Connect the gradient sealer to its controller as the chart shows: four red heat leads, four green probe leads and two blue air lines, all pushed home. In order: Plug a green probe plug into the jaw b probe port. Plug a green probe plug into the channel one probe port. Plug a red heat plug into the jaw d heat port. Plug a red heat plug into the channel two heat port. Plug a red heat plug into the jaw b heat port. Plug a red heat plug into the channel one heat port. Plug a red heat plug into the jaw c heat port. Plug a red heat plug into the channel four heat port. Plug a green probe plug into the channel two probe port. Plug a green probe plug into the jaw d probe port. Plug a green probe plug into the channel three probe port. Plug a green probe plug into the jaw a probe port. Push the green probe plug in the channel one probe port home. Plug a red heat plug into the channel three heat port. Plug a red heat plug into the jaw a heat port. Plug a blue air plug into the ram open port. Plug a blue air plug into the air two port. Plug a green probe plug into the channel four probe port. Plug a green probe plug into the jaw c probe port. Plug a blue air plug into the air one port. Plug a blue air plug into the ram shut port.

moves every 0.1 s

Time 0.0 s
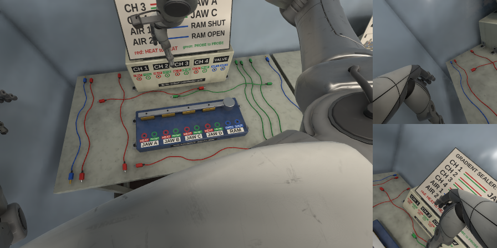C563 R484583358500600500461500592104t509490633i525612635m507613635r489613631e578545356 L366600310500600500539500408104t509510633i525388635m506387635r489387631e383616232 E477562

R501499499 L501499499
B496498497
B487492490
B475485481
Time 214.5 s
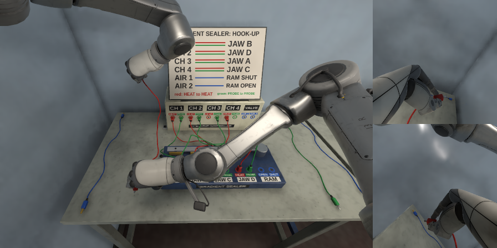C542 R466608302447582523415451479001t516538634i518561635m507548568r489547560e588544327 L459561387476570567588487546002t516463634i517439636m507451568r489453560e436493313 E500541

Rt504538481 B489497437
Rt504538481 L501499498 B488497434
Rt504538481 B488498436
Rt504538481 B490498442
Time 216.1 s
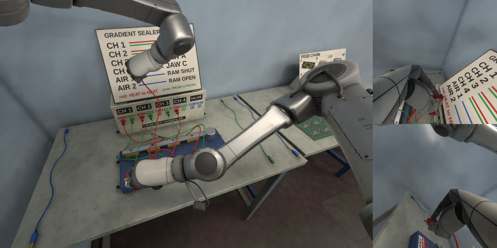C542 R466607302447581523416451479001t516538634i518561635m507548568r489547560e587544328 L459561387475570567588487546002t516463634i517439636m507451568r489453560e435494314 E500541

Rt504538481 Lt502482494i503519492
R500499498503501498500t504538481 L502499497499501500500t502482494
R499500497508503495500t504538481 L504500495498502501500t502482494
R498501496511504493500t504538481 L506503493498503501500t502482494
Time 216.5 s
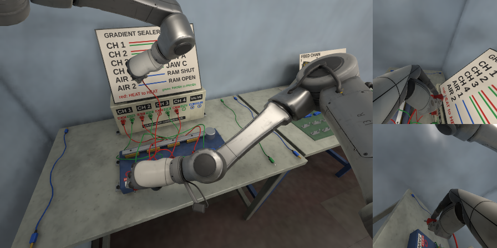C542 R466608302450582528414454478001t516538634i518561635m507548568r489547560e582539328 L460561386476571566589489545002t516464634i517439635m507451568r489453560e435493314 E500541

R497502496513505492500t504538481 L508508493497503501500t502481494
R495504497514505491500t504538481 L509514494496503502500t502481494
R494506498515505491500t504538481e446471497 L510520495496504502500t502481494
R493508500514506491500t504538481e446478495 L511527497497504501500t502481493
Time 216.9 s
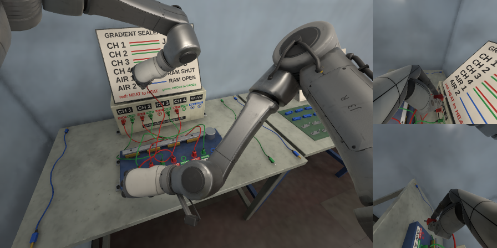C542 R465610302462580547408470477001t516538634i518561635m507548568r489547560e562525329 L464567384477574563591493541002t516464634i517439635m507451568r489453560e439496316 E500541

R490510500514506491500t504538481e445485493 L512534498497504501500t502481493
R488512502514505491500t504538481e446491491 L511540499497503501500t502481493
R487514505514505492500t504538481e454500493 L511544500497503501500t502482494
R486514508512504493500t504538481e468513496 L510546503497503501500t503477492i505523490
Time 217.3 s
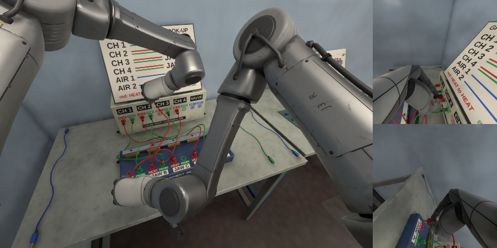C542 R461615305476572565403486480001t516538634i518561635m507548568r489547560e540522326 L469585384479577561593496536002t516464634i517439635m507451568r489453560e445506322 E500541

R485514510510503494500t504538481e480520500 L509546506498503501500t503473489i505527487
R484514514508503495500t504538481e490526503 L508546508498502501500t504470487i506530485
R483514517507503496500t504538481e497531505 L506545509498502501500t504466484i507533481
R483512521506502497500t504538481e500526504 L503542511499502500500t505463482i508537478
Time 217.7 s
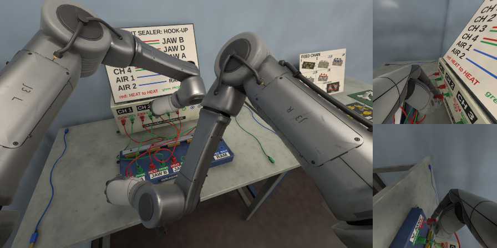C542 R454621312485565575401497484001t516538634i518561635m507548568r489547560e534532326 L472606388479579558594500534001t516463634i518439635m507451568r489453560e451520327 E500541

R484510524505501498500t504538481 L501535514500502500500t505462481i508538477
R487508525503501499500t504538481 L498527514t505461480
R489506524t504538480e507510503 L497518513500501500500t505461480
R493502517t504538480e510508504 L498509509t505462481
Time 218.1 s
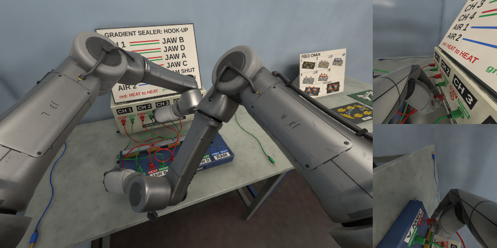C542 R448625323488562578401500485001t516538634i518561635m507548568r489547560e534537327 L472619394480579558595500532001t516462634i517439635m507451568r489453560e454532329 E500541

R498500507t503538481e508506503 L499503503t505462481
Rt503537481i508460476e506505502 Lt504465483i507535480
Rt503537481 Lt503473489i505528486m500499499r499500499
Rt503537481 Lt502481493i503521491m500499498
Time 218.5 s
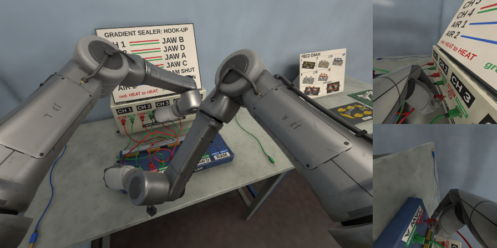C542 R447625325488562578401500485001t517538633i518561635m507548568r489547560e535538327 L471620395480579558595500532001t516463634i518439635m507451567r489453560e454533329 E500541

Rt503537481 Lt502483494i503519492m500500499
Rt503537481 Lt502483494
Rt503537481 Lt503483494i492519491m500501501
R501500499501500502500t503537481 L500498502500498500500i498519491
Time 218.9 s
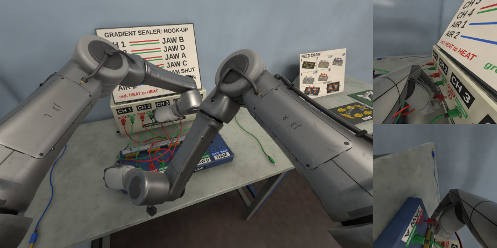C542 R447625325488562578401500485001t517538633i518561635m507548568r489547560e535538327 L471620395480579558595500532002t516464634i518440635m507451566r488453559e454533329 E500541

R501501499501500505500t503537481 L499498506499495500500t504481494i502518493
R501502500500500505500t503537481 L499499506499495499500
R501504500t503537481 L499499505t505478493i504520492r501500501
R500505499t503537481 L498499504500499500500t504481493i503518492
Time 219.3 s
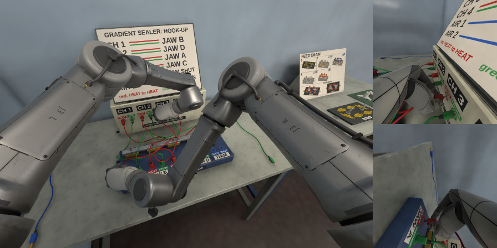C542 R447626325485561578401494485001t517538633i518561635m507548568r489547560e538543328 L471620398478580556593500537002t516464634i517439636m507452567r488453559e455535329 E500541

R500505499t503537481e505510502 L497500503i502519492
R500505500t503537481e508514503 L498501506t505478492i501524489
R501506502t503537481e509516503 L499501506t505479493i504521492
R501507501t503537481e506515502 L498500506t505478492i504523490
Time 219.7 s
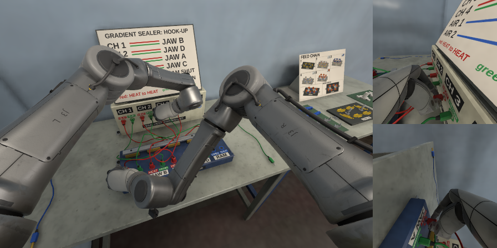C542 R447629326485560578401494485001t517538633i518561635m507548568r489547560e539548330 L470620400477580556593500538001t516463634i518439636m507452567r489453560e456538330 E500541

R500507501t503537481 L497500507t505474490i505527487
R500509502500502500500t503537481 L496500509500500502500t505472488i504532483
R500510502500504500500t503537481 L497501510499500504500t506468485i505535480
R500508501500502499500t503537481 L497500508500501502500t507464482i508537478
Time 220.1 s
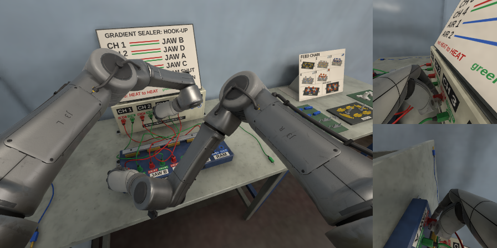C542 R447630326486560579401494488000t517538633i517561635m507548568r489547560e539551330 L469620402475580554592503538001t517462634i517438636m507452567r489453560e458539331 E500541

R501507502499498499500t503537481 L496500507502500498500t505462481i509539477
R501507502499497499500t505538481i509461477 L496500506502500497500t505463481
Rt505537481 Lt505463481
Rt505537481 Lt505463481
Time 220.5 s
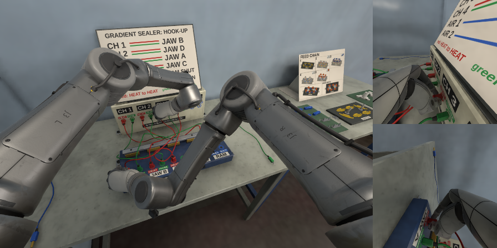C542 R447630327485559579401494485000t517538633i517561635m507548568r489547560e540551331 L469620402477580555593501537000t517461633i517438636m507452567r489453560e456539331 E500541

Rt505537481 Lt505463481
Rt505537481 Lt505463481
R500504501t505537481 L497500504t505463481
R500500501t505537481 L499499500t505463481
R500498500t505537481 L499499498t505463481
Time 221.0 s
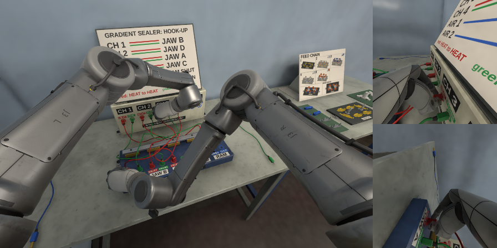C542 R447629326485560578401495485000t517538633i517561635m507548568r489547560e540550330 L469620401477580556593500537000t517461633i517438636m507452567r489453560e456538330 E500541

R501497500t505537481 L500499497t505463481
Rt505538481 Lt505463481
Rt505537481 Lt505463481
Rt505537481 Lt505462481
Rt505537481 Lt504466483i507536480
Rt504536482i508462478 Lt504466484
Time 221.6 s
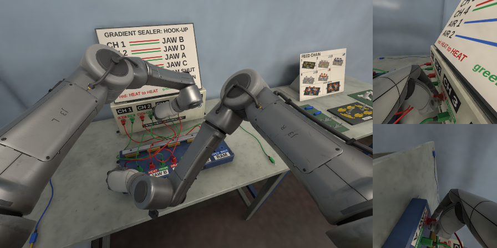C542 R447629325485561578401495485000t517538633i517561635m507548568r489547560e540550329 L470620400477580556593500537000t517462634i518439636m507452567r489453560e456537330 E500541

R500499500t502518493i504480492 L500499499t501482494i503519493
R500501500t500499500i500500501 L499498501t500499500i499500500
R501502500i499501500 L499499502t500501500
R501502500i498500499 Li500499500
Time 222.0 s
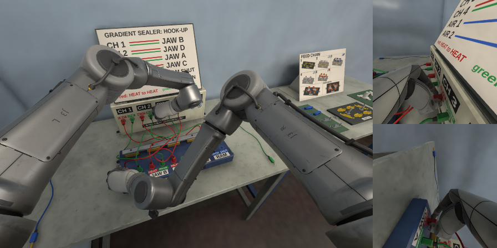C542 R447630325485560578401495485004t516536634i518564637m507548568r489547560e540550329 L469620401477580556593500538004t516464634i517437636m507452567r489453560e456537330 E500541

Rt500499500i499500499 Lt500500499
Lt500500499i500499499
Rt499495500i499505499m500500501r500499501 Lt499504499i499495499m500500501r500501501
Rt499492500i499509499m500501504r500498505 Lt499508500i499490499m500501505r500502505
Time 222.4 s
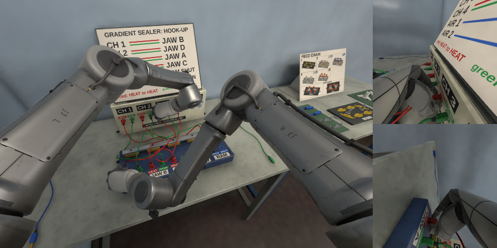C542 R447630325485560578401495485008t516533634i517566635m507548569r489546561e540550329 L469620401477580556593500537007t516466633i517434635m507452568r489454561e456537330 E500541

R501496497t499494500i499510499m500499505r500499506 L501496496i499492500m500503506r500503507
R501491495i499505500m500499508r500499506e501492500 L503493492t500503501i500496500m499500506r500502507
R502485493499499501500t500500501i500500501r500499505 L505488487m499500504r500501506
R504479492m500501504r500498504 L506482484m500500502
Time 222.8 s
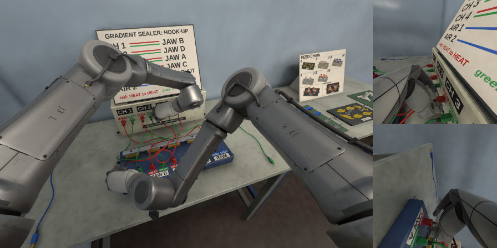C542 R448627323484561578401494485015t515529634i516573636m507547577r489544569e541549329 L471618398477580556593500537015t515471634i516427635m507453575r489456570e456535329 E500541

R506474490499499501500m500500502r500499503e510480502 L508476482500500499500m500500502
R508468490498498502500m500500502e514475501 L510467482499500499500m500500502r500500501
R510465490496497503500e522475501 L510462482498500499500m500500502
R510465490495496504500m500500502e528476502 L510459484498500498500m500500502
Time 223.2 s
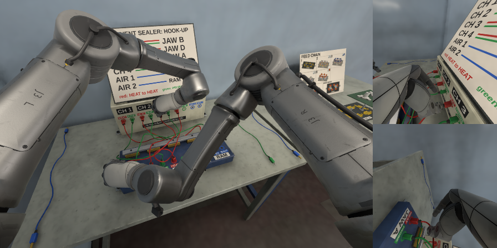C542 R451612319479564574402490481015t515529635i516572636m507547579r489543571e547538330 L475602390479581555593499537014t515471634i516427635m507454577r489456571e453523327 E500541

R512467491494495505500e534482501 L509458486498500498500m500500502
R512468493493494506500e539485500 L509457488498500498500m500500502
R512470495492493507500e544491499 L509458490498501497500m500500502
R512472496491492508500e548498498 L507460492498501497500m500499502
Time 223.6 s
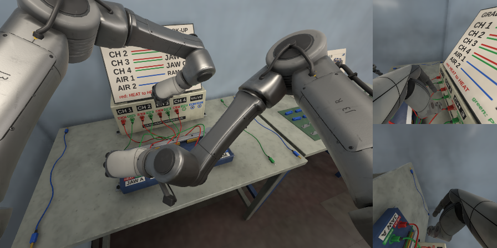C542 R456599316466569564406478474014t515529635i516572636m507547580r489543571e562530330 L479584386483583554593496536014t515471634i516427635m507454579r489456571e450510323 E500541

R511476496491492509500 L505464494497501496500
R510480497490492509500 L504470495497501496500
R507485499490491508500 L503477497497501497500
R506489500490491508500 L502481498498501497500
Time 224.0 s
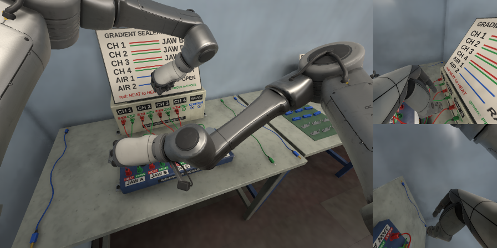C542 R458591315452572551412465467014t515529635i516572636m507547580r489543571e581535328 L480574384488586550594493534015t515471634i516427635m507453580r489456571e447503320 E500541

R504493501489491509500 L500486498498501496500
R503496501489490510500 L499491499497501496500
R502498502492492508500 L498494500498501497500
L499497499
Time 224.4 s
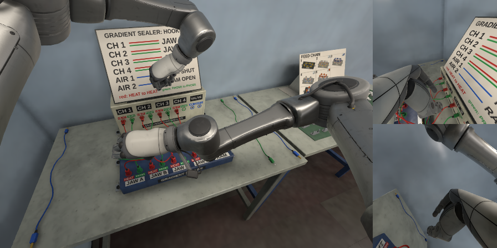C542 R460589314438571533422449463014t515529635i516572636m507547580r489543571e593552326 L480569384494588548594489533015t515471634i516427635m507453580r489456571e444501319 E500541

hold
R499500498499500501500
hold
R500499499500500500500
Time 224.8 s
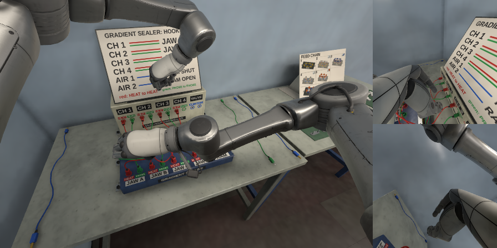C542 R460589314436570532423448463014t515529635i516572636m507547580r489543571e594554325 L481569384494588548594488533015t515471634i516427635m507453580r489456571e444501319 E500541

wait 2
R499500499
hold
L499500498
hold
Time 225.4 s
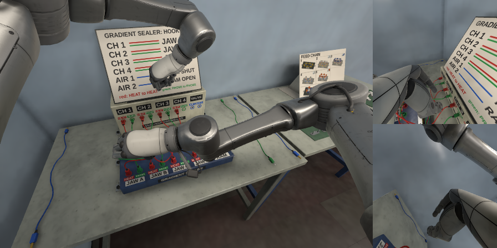C542 R460589315437570532423448463014t515529635i516572636m507547580r489543571e594554325 L480570384494588548594489533015t515471634i516427635m507453580r489456571e444501319 E500541

hold
L499499499
B501501505
B502502519
B504504536
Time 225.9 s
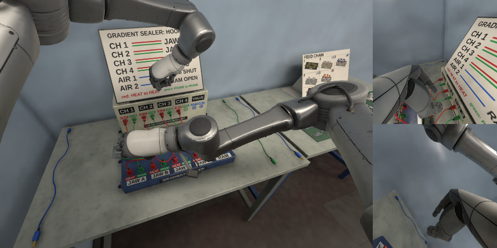C542 R459589315436570532423448463014t515529635i516572636m507547580r489543571e593554326 L480569384493588548594489533015t515471634i516427635m507453580r489456571e443501319 E500541

B507506550
L496500499499500499500 B508508559
B508508564
B508508562
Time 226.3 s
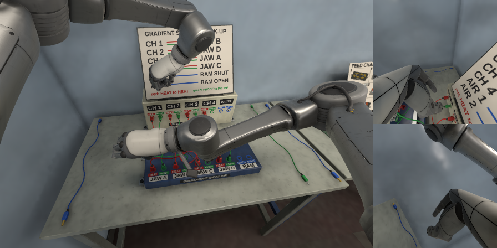C542 R459589314437571532423448463014t515529635i516572636m507547580r489543571e594554325 L480570384494588547593488534015t515471634i516427635m507453580r489456571e444501319 E500541

B507507554
B505505541
B503503524
hold
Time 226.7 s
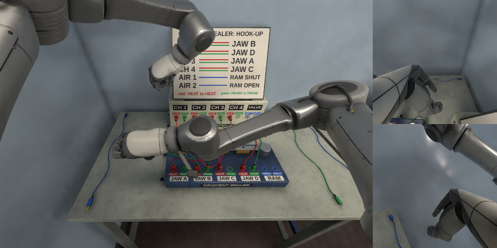C542 R460589314437571532423448463014t515529635i516572636m507547580r489543571e595554325 L481570384495588547594488533015t515471634i516427635m507453580r489456571e444501319 E500541

hold
L502499499
hold
hold
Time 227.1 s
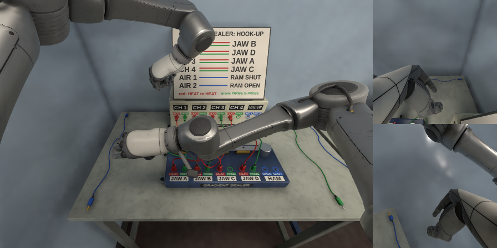C542 R459589315437570532423448463014t515529635i516572636m507547580r489543571e594554325 L480570384494588547594489533015t515471634i516427635m507453580r489456571e443501319 E500541

hold
hold
hold
hold
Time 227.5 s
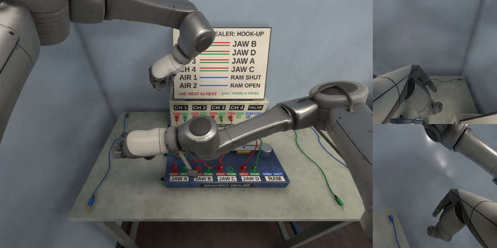C542 R460589315437571532423448463014t515529635i516572636m507547580r489543571e594554325 L480570384494588547594488533015t515471634i516427635m507453580r489456571e444501319 E500541

Re504512498
Re504520497
Re504525496
Re504528495
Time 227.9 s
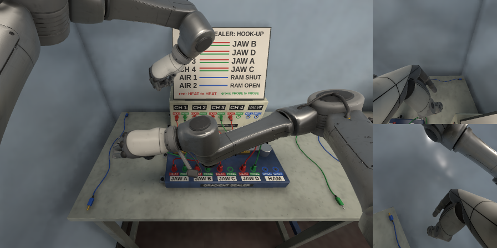C542 R460589315437571531423448463014t515529635i516572636m507547580r489543571e595561324 L480570384494588547594489533015t515471634i516427635m507453580r489456571e444501319 E500541

Re503529494
Re502531493
Re501534492
Re499537490
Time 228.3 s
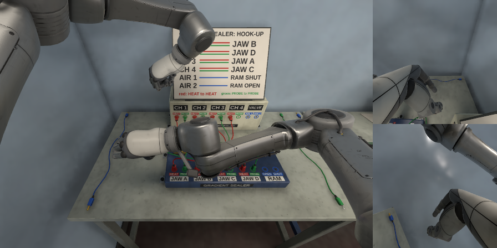C542 R460589315437571531423448463014t515529635i516572636m507547580r489543571e596574322 L480570384494588547594488533015t515471634i516427635m507453580r489456571e444501319 E500541

R499499499500500500500e496535490 L499499499
R496499499496501496500e493510500 L494500502501502501500
R493499498492501492500e489483510 L488502505502504501500
R489500498489501490500e485467515 L483504508502504501500
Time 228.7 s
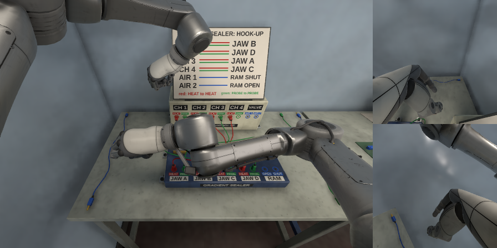C542 R458589314441576527420450466014t515529635i516572636m507547580r489543571e592579322 L478570385495587548595489530015t515471634i516427635m507453580r489456571e441501319 E500541

R487501499487500489500e483460516 L479506510502505501500
R485502499486500488500 L478508511503505502500
R484503498486500488500 L476510511503505502500
R484505498487501488500 L475512513503505502500
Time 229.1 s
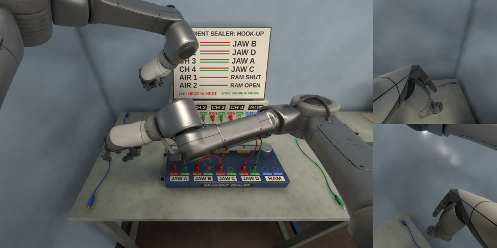C542 R453591313455589510412458476014t515529635i516572636m507547580r489543571e583562328 L469574391496586551597490523015t515471634i516427635m507453580r489456571e435502319 E500541

R483507499487500488500 L473514514503505502500
R481509499486500488500 L471517515503505502500
R478510498486501489500 L469520517502505501500
R477513499487501489500 L467523518503505501500
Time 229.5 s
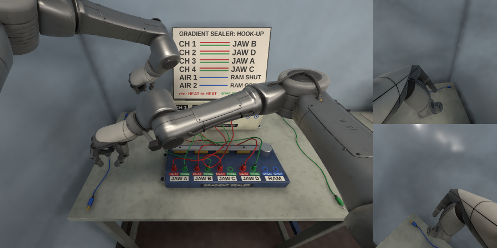C542 R445596312472595490406471484014t515529635i516572636m507547580r489543571e570548331 L457582398498584554599492515015t515471634i516427635m507453580r489456571e427506320 E500541

R476515499487500489500 L464526519503505502500
R476517498488500489500 L465528519503505502500
R477518498489501490500 L465530519503505502500
R477519498490501491500 L466531519502505502500
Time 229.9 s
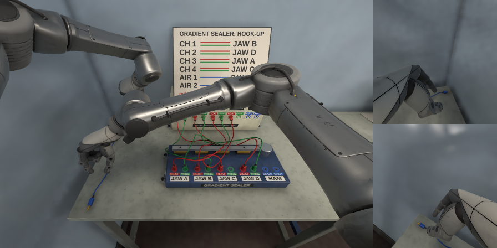C542 R436603312486596474402482488014t515529635i516572636m507547580r489543571e553547331 L443593406500582557599494508015t515471634i516427635m507453580r489456571e420514321 E500541

R477521497490500491500 L466532519502504501500
R478522497491500492500 L467533518503503501500
R479523498492501493500 L469534517503503501500
R481525498493501494500 L471535516502503501500
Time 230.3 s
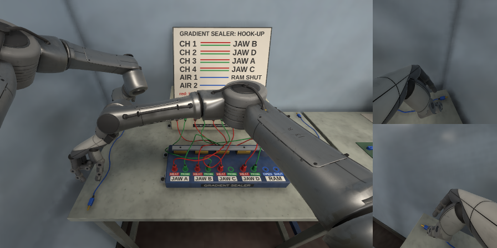C542 R426614310499591458401495491014t515529635i516572636m507547580r489543571e537557328 L427609416502580560600496502015t515471634i516427635m507453580r489456571e414525323 E500541

R481527498494500495500e467522487 L472537516502503501500
R483528498495500496500e469518486 L475537514502502501500
R486528498497500496500e472516486 L479536511502502501500
R491527499498501497500e478516488 L487531506
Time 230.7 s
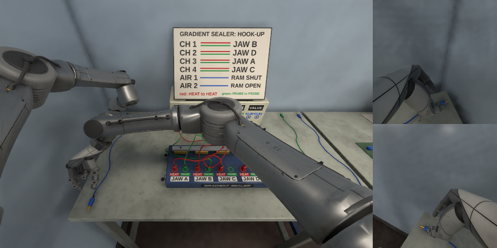C542 R418626310506586450400502490014t515529635i516572636m507547580r489543571e524565322 L416626423504579561600497498015t515471634i516427635m507453580r489456571e413538325 E500541

R496523499 L493526503
R499512499500500500500 L498514501
R501504498
hold
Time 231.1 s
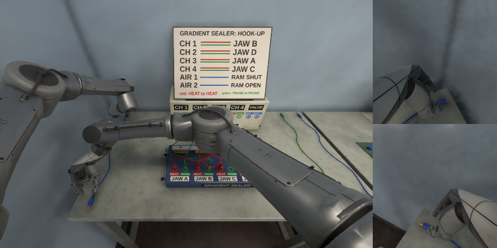C542 R416633309507585449400503490014t515529635i516572636m507547580r489543571e521569320 L413634424504579561600497498015t515471634i516427635m507453580r489456571e414544325 E500541

hold
hold
hold
R502498500 L502499499
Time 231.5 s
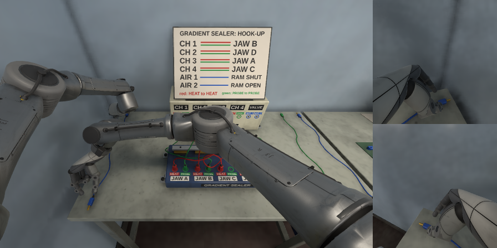C542 R416633310507586449400503491014t515529635i516572636m507547580r489543571e521569320 L413633424504579561600497498015t515471634i516427635m507453580r489456571e414544326 E500541

L503498499
hold
hold
hold
R503507493500502500500 L500506505
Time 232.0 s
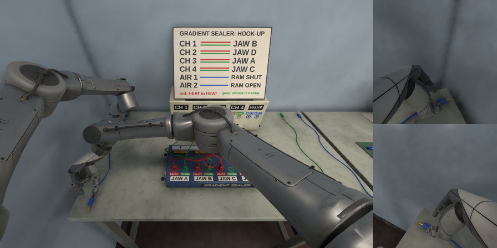C542 R417633310507586449400503491014t515529635i516572636m507547580r489543571e521569320 L414633424504579561600497498015t515471634i516427635m507453580r489456571e414544326 E500541

R504515488500504500500 L500513511500499500500
R504516491500505500500 L501516509500498501500
R503514495501505500500 L501513505500498501500
R501511497 L500509501
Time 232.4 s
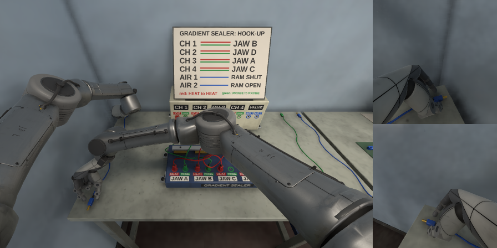C542 R417639307504586449400503496014t515529635i516572636m507547580r489543571e524571321 L413639428502579561600498500015t515471634i516427635m507453580r489456571e420553327 E500541

R501507497 L500506498
R501503498
hold
hold
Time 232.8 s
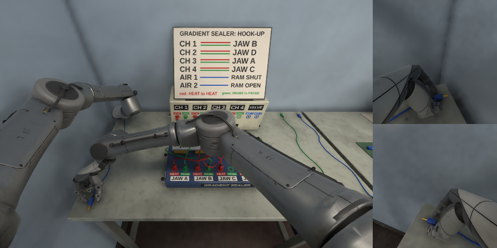C542 R417642306503586449400503498014t515529635i517572636m507547580r489543571e524572320 L413642428502579561600498500014t515471634i516427635m507453580r489456571e420555328 E500541

Rt501503500i500497500 Lt500499500
Rt501506500i500493500 L501499497t501496500i500504500
Rt501506500
Rt501505500i500493500 Lt501496500i500504500
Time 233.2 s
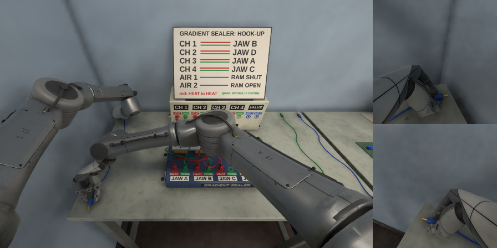C542 R417642307503586449400503498006t516535635i517566636m507547580r489543571e524572320 L413642428502579561600498500010t516468634i517430635m507453580r489456571e420555328 E500541

Rt501505500i501493500 Lt501496500i500504500
Rt501505500i501493500 Li500504500
Rt500501499i501494499 Lt500496500i500504500
R501499498t502515494i503482493m500500499r500500499 L501497498t500497500i500505500
